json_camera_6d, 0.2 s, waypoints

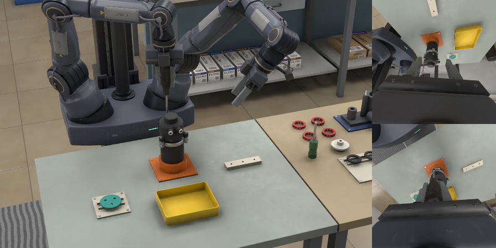R -62 -126 1862, 2 86 52, 100 0 -4, 29. L 151 -82 1817, -56 69 46, -5 52 -85, 61. Base. Camera 1146, -2 -85 -52
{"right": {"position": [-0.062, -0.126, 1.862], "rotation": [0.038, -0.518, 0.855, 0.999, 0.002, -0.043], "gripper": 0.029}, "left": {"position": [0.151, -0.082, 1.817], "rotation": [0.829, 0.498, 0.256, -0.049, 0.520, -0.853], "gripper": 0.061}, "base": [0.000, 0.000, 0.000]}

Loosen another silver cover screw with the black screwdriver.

{"right": {"position": [-0.062, -0.119, 1.867], "rotation": [0.089, -0.513, 0.854, 0.996, 0.028, -0.087], "gripper": 0.019}, "left": {"position": [0.152, -0.082, 1.817], "rotation": [0.828, 0.498, 0.259, -0.049, 0.522, -0.851], "gripper": 0.061}, "base": [0.000, 0.000, 0.000]}
